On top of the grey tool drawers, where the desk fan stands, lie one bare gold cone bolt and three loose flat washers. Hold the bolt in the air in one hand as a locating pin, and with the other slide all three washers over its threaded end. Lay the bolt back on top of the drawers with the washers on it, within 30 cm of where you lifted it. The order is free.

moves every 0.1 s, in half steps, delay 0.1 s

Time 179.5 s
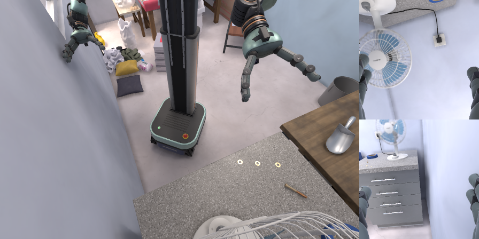C557 R397599405537511408407503463126t500425646i512574647m488574647e393537514 L554568319519531407596475511126t500575645i512426647m488426647e605528417

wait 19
R500502500 L500502500
R500510500e500510500 L500510500e500510500
R500522500e500522500 L500522500e501522498
R500532500e498534501 L500532500e503532497
R500542500e502544501 L500542500e497546505
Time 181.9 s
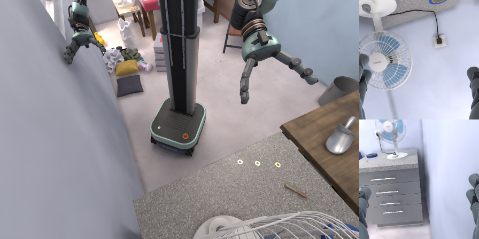C557 R397603405537511408407503463126t500425646i512574647m488574647e393542513 L554572319519531407596475511126t500575645i512426647m488426647e605533417

R500550500e507550498 L500550500e490558516
R500552500e507552496 L499552502e489558518
R499546502e502546499 L499544502e496548507
R499542502e500542500 L500542500e500544500
R500542500e500542500 L500544500e500544500
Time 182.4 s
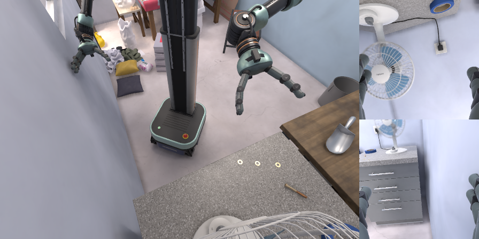C557 R397616406537511408407502463126t500425646i512574647m488574647e395554513 L554585319519531407596475511126t500575645i512426647m488426647e603546420

R500540500e498540501 L498540499e501540496
R500542500e500542500 L500540500e503542497
R500540500e498542501 L500540500e503540497
R500542500e500544500 L500542500e500544500
R500544500e500544500 L500544500e499546502
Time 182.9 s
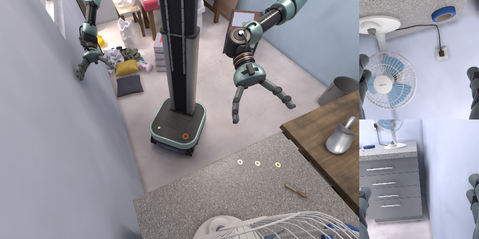C557 R397628405537511408407502463126t500425646i512574647m488574647e394565513 L554597319519531407596475511126t500575645i512426647m488426647e603557420

R500546500e502546499 L500544500e499546502
R500540500e498542499 L500540500e503540497
R500540500e498542501 L500540500e503540497
R500542500e500542500 L499542502e500544500
R500542500e500542500 L499540502e500542500
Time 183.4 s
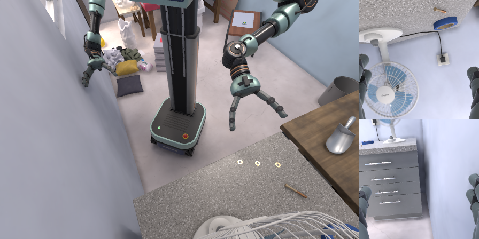C557 R397638405537511408407502463126t500425646i512574647m488574647e394576513 L554607319519531407596475511126t500575645i512426647m488426647e603568420

R499544502e500544500 L500544500e499546502
R500540500e498542501 L500542500e501542498
R500542500e498542501 L500542500e501542498
R500538500e495538503 L500536500e507534489
R500530500e490530506 L500528500e512522478
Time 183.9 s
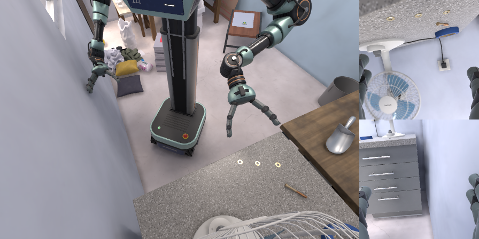C557 R397649405537511408407503464126t500425646i512574647m488574647e394587513 L554618319519531407596475511126t500575645i512426647m488426647e604579419

R500516500e493518504 L500516500e510512484
hold
hold
Rt500502500i500498500m500498500 L508494492495488511500t500497500i500503500m500503500
Rt500511500i500489500m500489500 L517488484492478521500t500489500i500511500m500511500
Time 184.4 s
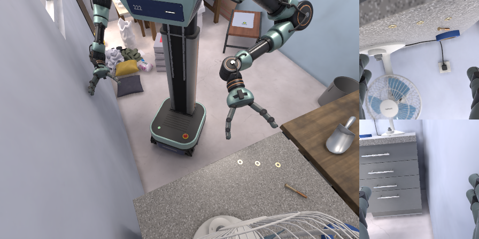C557 R397651405537511408407503463126t500426646i512573647m488573647e393589514 L554619318520530407596478514126t500574646i512427647m488427647e604582418

Rt500512500i500488500m500488500 L522486481491472527500t500488500i500512500m500512500
Rt500510499i500489499m500489499 L522486479489472526500t500490500i500511500m500511500
Rt500507499i500490499m500490499 L524488480488472528500t500492500i500511500m500511500
Rt500506500i500489500m500489500 L522490481489474526500t500494500i500511500m500511500
Rt500506500i500488500m500488500 L522490481489472526500t500494500i500511500m500511500
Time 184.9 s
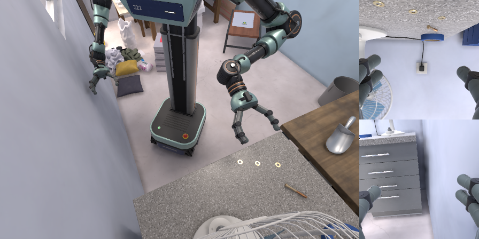C557 R397651405537511408407503463094t500442646i512553647m488553647e393589514 L561616312537528412591505540094t500558646i512447647m488447647e599589416

Rt500506500i500487498m500487498 L522492479489472526500t500494499i500511499m500511499
Rt500507500i500488494m500488494 L522492479489472526500t500493500i500511495m500511495
Rt500508500i500487488m500487488 L522492479489472526500t500492500i500512490m500512490
Rt500509499i500488486m500488486 L522492481489472526500t500492499i500513485m500513485
Rt500509496i500489490m500489490 L522492479489472526500t500491496i500511489m500511489
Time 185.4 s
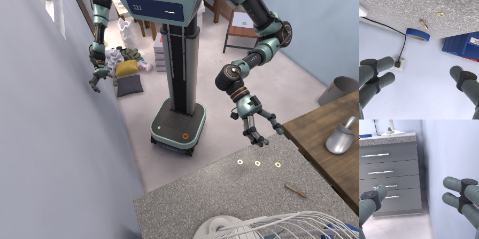C557 R397651405537511408407503463062t500453645i512532633m488532633e393589514 L567614307552530420575530560063t500547645i512467635m488467635e593597411

Rt500510492i500490495m500490495 L520494479489472526500t500491492i500510493m500510493
Rt500510489i500490499m500490499 L520494479487472525500t500491489i500510498m500510498
Rt500512488i500494500m500494500 L520494479487472525500t500488487i500506499m500506499
Rt500510492i500495500m500495500 L519492476487472525500t500490491i500505500m500505500
Rt500508496i500497500m500497500 L519490476489470526500t500492495i500504500m500504500
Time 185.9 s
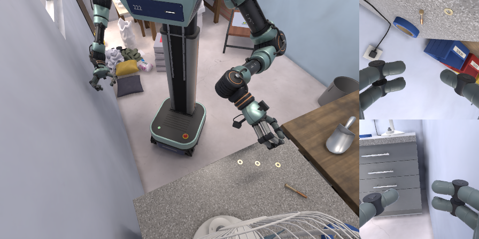C557 R397651405537511408407503463034t500470630i512522631m488522631e393589514 L572613301563535431549552570036t500530630i512477631m488477631e587601403

Rt500506499 L519490476489470524500t500494499i500504500m500504500
Rt500505500 L519490476487472524500t500495500
Rt500504500 L518490478487472524500i500500499m500500499
Rt500504498i500498499m500498499 L518490478487470525500t500495499i500501499m500501499
Rt500503500i500499500m500499500 L516490477489472524500t500497500i500501500m500501500
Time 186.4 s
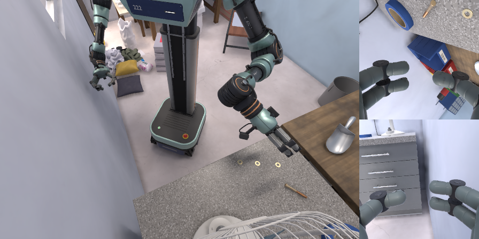C557 R397651405537511408407503463026t500477630i512520631m488520631e393589514 L577611296570542443520566573027t500524629i512480630m488480630e582603392

Rt500502499i500498499m500498499 L516490477489472524500t500498499i500502500m500502500
Rt500504499i500496499m500496499 L516488477487472524500t500496498i500505499m500505499
Rt500501500i500501500m500501500 L516490479487472525500t500499500i500501500m500501500
L516490479487470525500t500499501i500498501m500498501
L515492481487470524500i500497501m500497501
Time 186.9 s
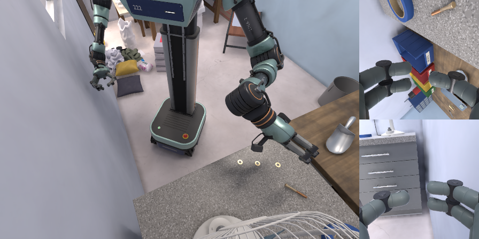C557 R397651405537511408407503463021t500480629i512518630m488518630e393589514 L581609291573553456487574566021t500521629i512483630m488483630e579601381

L513492481490472522500
L509496490494482515500
hold
L501498502
hold
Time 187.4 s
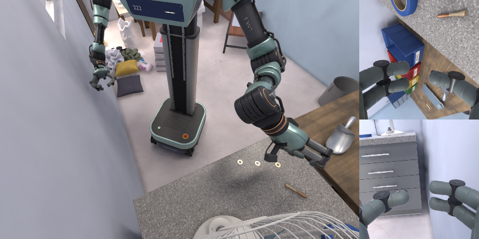C557 R397651405537511408407503463023t500479629i512520630m488520630e393589513 L583608288572558463470575560023t500521629i512481631m488481631e577599376

hold
hold
R501498502
L501498502
hold
R499498502
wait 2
L505498495495488511500
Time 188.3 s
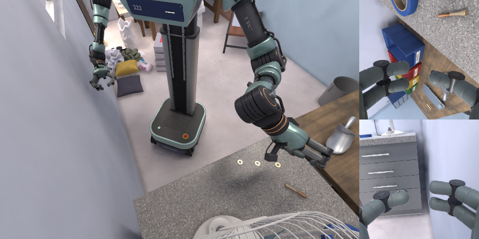C557 R397651405537511408407503463023t500479629i512520630m488520630e393589514 L583608288572559464470575559023t500521629i512481631m488481631e577599376

L511496489490478520500
L513496483487472524500
L513500483487470524500
L511502482489470526500
L510502484489470524500
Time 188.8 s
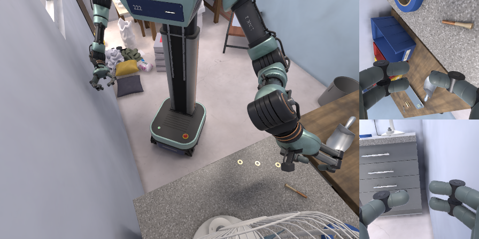C557 R397651405537511408407503463023t500479629i512520630m488520630e393589514 L586609284567569474444571543023t500521629i512481631m488481631e576595369

L512502487487470524500
L510504486487470524500
L512504487489470524500
L509506488489470524500
L508508488490470522500
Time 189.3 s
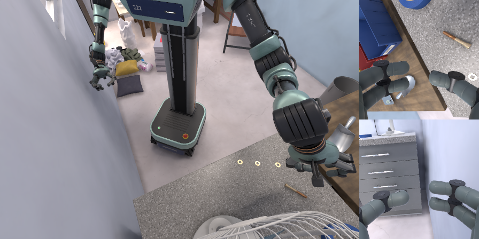C557 R397651405537511408407503463023t500479629i512520630m488520630e393589514 L588611280557580483422560518023t500521629i512481631m488481631e575590362

L508508488490470522500
L508508488490470522500
L508508488490468522500
L506508487490468522500
L504510486490468522500
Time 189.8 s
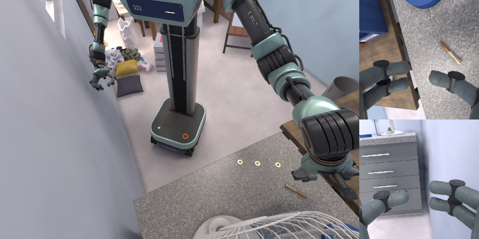C557 R397651405537511408407503463023t500479629i512520630m488520630e393589514 L590614276543590491410541486023t500521629i512481631m488481631e573585357

L504510486490468522500
L504510486490468522500
L503510488492468523500
L503512488492468523500
L502514486492468523500
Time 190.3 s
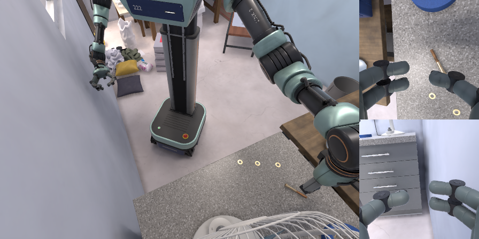C557 R397651405537511408407503463023t500479629i512520630m488520630e393589514 L590618273526596494412521458023t500521629i512481631m488481631e573581354

L502516486492468521500
L501516488492468521500
L501516490492468521500
L501516490492466521500
L501520490494466521500
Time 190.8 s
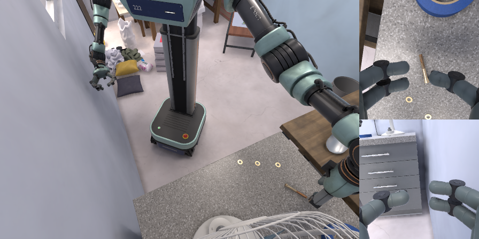C557 R397651405537511408407503463023t500479629i512520630m488520630e393589514 L590623269510599493426503433023t500521629i512481631m488481631e573577351

L501522490494468521500
L503522490494468521500
L502512494494480513500
hold
hold
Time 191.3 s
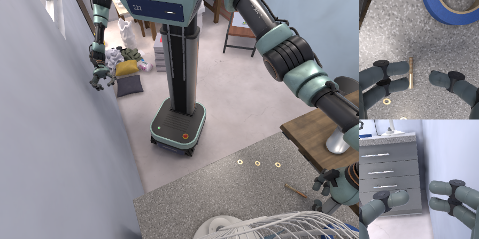C557 R397651405537511408407503463023t500479629i512520630m488520630e393589514 L590627267499600491439492421023t500521629i512481631m488481631e573574350

L499498504500500500500
L498502506
L498524516504498499500
L496546524509498498500
L494556521508498500500
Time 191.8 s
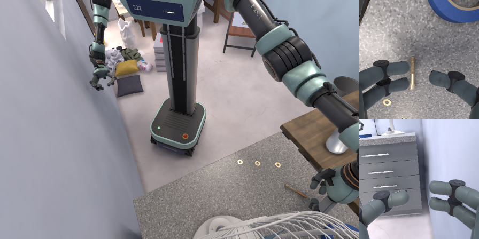C557 R397651405537511408407503463023t500479629i512520630m488520630e393589514 L589633270500600495440496420023t500521629i512481631m488481631e573576351

L496554514
L500532506
hold
hold
hold
hold
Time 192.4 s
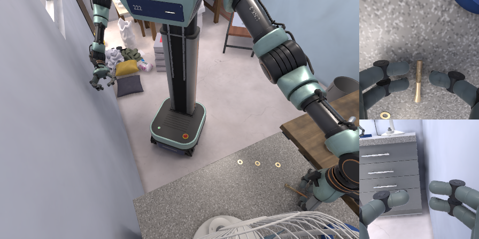C557 R397651405537511408407503463023t500479629i512520630m488520630e393589514 L589639271499600495440496420023t500521629i512481631m488481631e571578351

L499498502
L499502502
L499506502
L499508502
L499508502
L499506502
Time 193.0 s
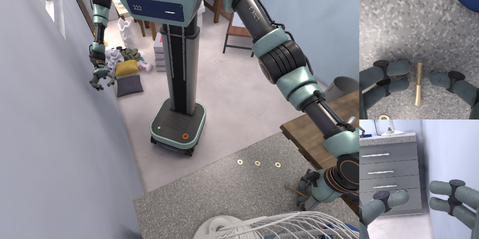C557 R397651405537511408407503463023t500479629i512520630m488520630e393589514 L589641271499600495440496420023t500521629i512481631m488481631e571578351

L499504502
L499504502
L499506502
L499498502
hold
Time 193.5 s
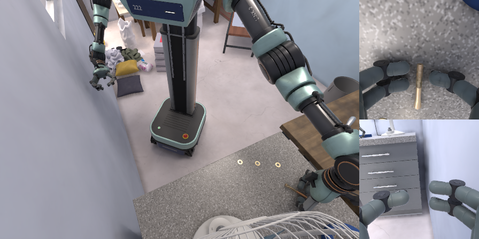C557 R397651405537511408407503463023t500479629i512520630m488520630e393589514 L589642271499600495440496420023t500521629i512481630m488481630e570578351

hold
hold
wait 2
Lt500497500i500502500m500502501
Lt500494500i500505500m500504500
Lm500505500
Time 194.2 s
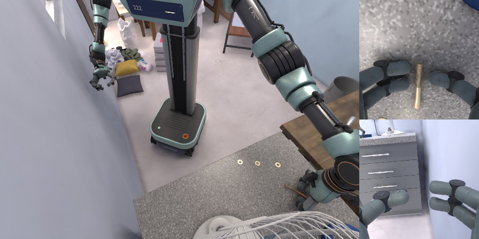C557 R397651405537511408407503463023t500479629i512520630m488520630e393589514 L589642271500600495440496420019t500518629i512482631m488482631e570578351

Lt500496500i500505500m500505500
Lt500497500i500505500m500505500
Li500505500m500505500
Lt500497500i500505500m500505500
Lt500497500i500505500m500505500
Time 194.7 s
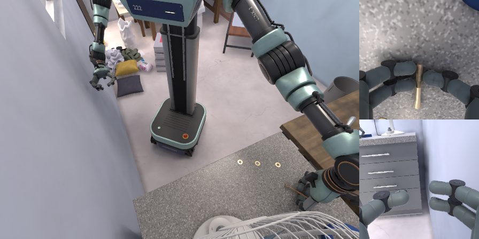C557 R397651405537511408407503463023t500479629i512520630m488520630e393589514 L589642271499600495440496420005t500512630i512490631m488490630e570578351

Lt500496500i500505500m500505500
Lt500501500i500505500m500499500
Lt500499498i500501499m500501499
L499500502t500497497i500501498m500502498
Lt500495498i500502498m500503499
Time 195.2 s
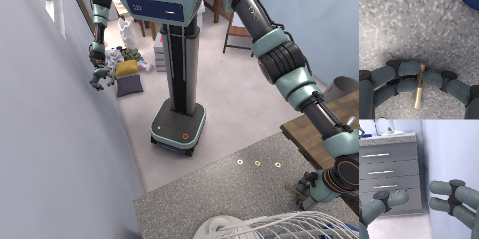C557 R397651405537511408407503463023t500479629i512520630m488520630e393589514 L589642271499600495440496420003t500512629i512493630m488491630e570579351

L501500502i500502499
L501500502t500497499
hold
hold
hold
R499496502 L499498502
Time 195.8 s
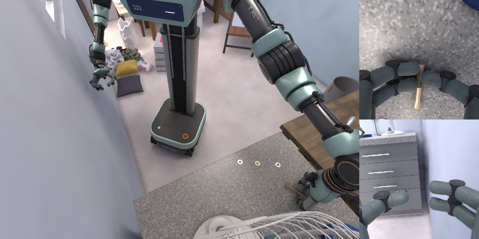C557 R397651405537511408407503463023t500479629i512520630m488520630e393589514 L589642271499600495440496420002t500511629i512493630m488491630e570578351

R499484502e500486500 L499486502e498486499
R501466502e502468501 L499468502e498468499
R501454502e500454500 L501452502e500456500
R501450502e498452501 L501448504t500496498i500503498m500503498e502456501
R499454502e498456499 L501452502e500456500
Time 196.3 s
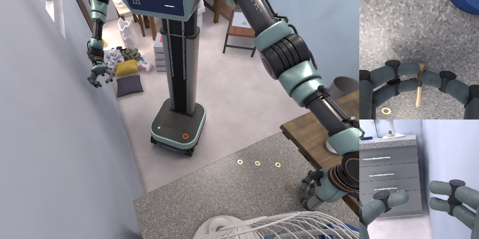C557 R397641405537511408407503463023t500479629i512520630m488520630e392581514 L589633271500600495440496420002t500511629i512492631m488492630e571571351

R499466502e505468497 L499464502t500495498i500504498m500504498e496462499
Le496480499
Lt500494497i500505498m500505498
Lt500494496i500506497m500506497
hold
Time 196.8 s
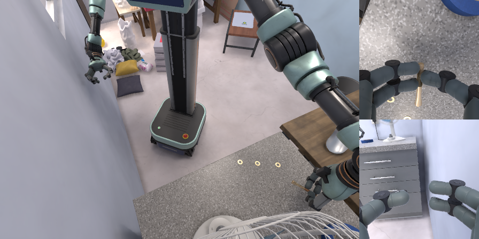C557 R397638405537511408407503464023t500479629i512520630m488520630e393577514 L589630271499600495440496420001t500511630i512492631m488492631e570566351

hold
R512468501506510502500 L489490510496502499500
R525442499512520501500 L477486515492506500500
R539438494519522499500 L464484527487512501500
R541452486521518497500 L451486535483516502500
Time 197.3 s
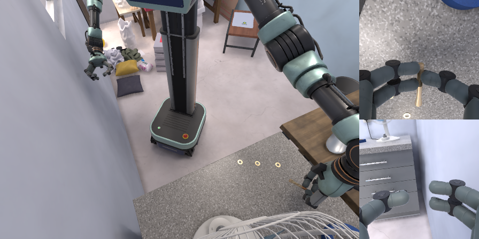C557 R401630404527518405404505474023t500479629i512520630m488520630e389566519 L585628273500600490437492423001t500511630i512493631m488492631e576571358

R539458479523518498500 L440488540481518503500
R534462472527518499500 L428486545479522503500
R533470470532518498500 L418484550474524503500
R528484472532516498500 L415484554472526503500
R521498475530514496500 L413484555472526505500
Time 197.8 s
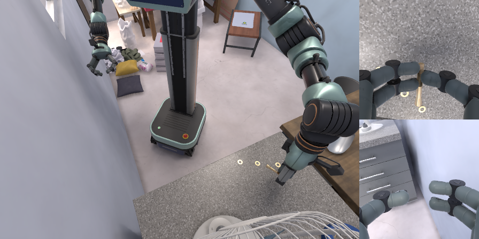C557 R410623397512541410401510491023t500479629i512520630m488520630e395566522 L566625284496595470424478439001t500511630i512493631m488492631e593572377

R521518475525506492500 L416486552474526505500
R525534469518500486500 L416488550476526504500
R532548459510494480500 L412492549476528504500
R539554446502492476500 L410498548476528506500
R547558434497488474500 L408506550476530506500
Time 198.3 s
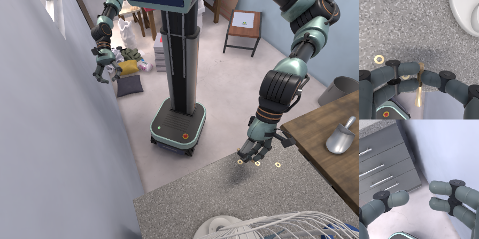C557 R419633386520550416404527493023t500479629i512520630m488520630e422586513 L542623298482585451413463468001t500511630i512493631m488492631e602565387

R551558427495486474500 L409514546478532506500
R551560425495486474500 L406522541481534507500
R549562426496486476500 L407530537484534506500
R553566425498484477500 L405540537486536507500
R552566429501484480500 L410546534488536507500
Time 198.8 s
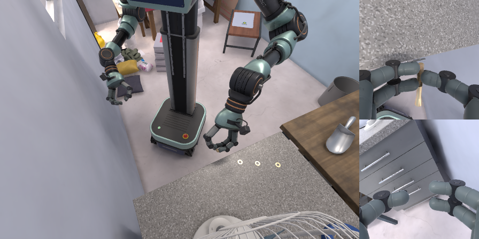C557 R433648366541540418414546479023t500479629i512520630m488520630e437602488 L518631307462576447410456502001t500511630i512493631m488492631e590587400

R554564432502482478500 L411552530492538508500
R554562432502482478500 L412556526492538508500
R552560429502482478500 L413558524492538508500
R546558430502484478500 L416556521492536506500
R537554433501484480500 L419554517492536506500
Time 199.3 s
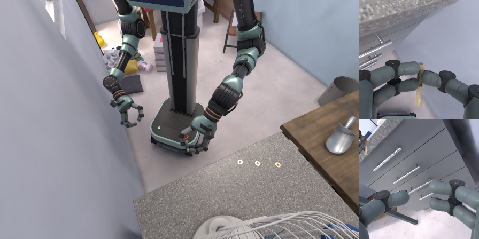C557 R446662350558531425427561469023t500479629i512520630m488520630e436609461 L497644313443570456418452530001t500511630i512493631m488492631e566603409

R528550435501486482500 L419554516492536506500
R522540442502488484500 L422554514492536506500
R518532449504488486500 L424554513492536506500
R516522457505488489500 L425552509492534506500
R515512460505490491500 L425550509494534507500
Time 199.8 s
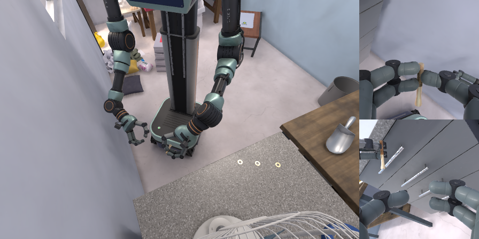C557 R453672334571523433441571462023t500479629i512520630m488520630e426606432 L475660316427563473436451559001t500511630i512493631m488492631e546608406

R512506472504492493500 L420548512494534507500
R506500485 L412546518492534506500
L416532529493528504500
L423512541495518503500
L441496542
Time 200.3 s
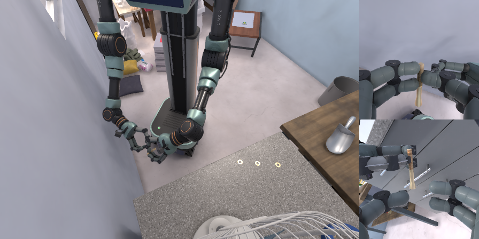C557 R454673331573522435444573461023t500479629i512520630m488520630e422602422 L454668322420559488453451574001t500511630i512493631m488492631e530608399

R501498504 L460490535500502500500
L475490522
L491494512
hold
hold
